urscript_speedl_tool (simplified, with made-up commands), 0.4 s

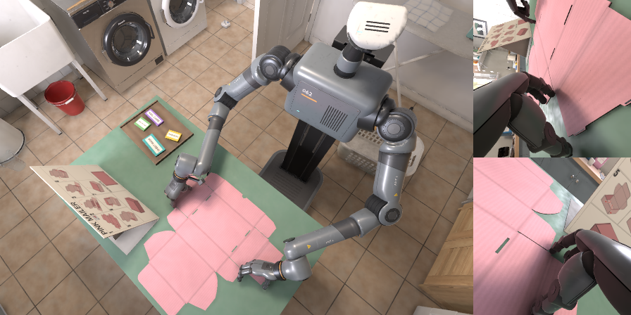R -256 1105 328, 6 100 6, -71 8 -70, 58, tips 17 -4 124, 28 98 125, 6 44 75, -13 40 67. L 59 1105 -8, -32 79 -52, 87 3 -49, 81, tips 17 2 124, 28 -96 124, 6 -95 125, -17 -96 121. Base. Camera 1124, -1 91 42, 100 1 0

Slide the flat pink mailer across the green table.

right: speedl(in_tool([-0.011, -0.133, 0.012, -0.01, 0.01, 0.02]), a=5)
right: rq_move(107)
right: set_thumb([0.000, 0.000, 0.000])
right: set_index([0.000, -0.003, 0.000])
right: set_middle([0.000, 0.000, 0.000])
right: set_ring([0.000, 0.000, 0.000])
left: speedl(in_tool([0.106, 0.028, -0.078, 0.00, 0.00, 0.00]), a=5)
left: rq_move(43)
left: set_thumb([0.000, 0.000, 0.000])
left: set_index([0.000, 0.003, 0.003])
left: set_middle([0.000, 0.000, 0.000])
left: set_ring([0.000, 0.000, 0.000])
set_base([0.000, 0.000, 0.000])
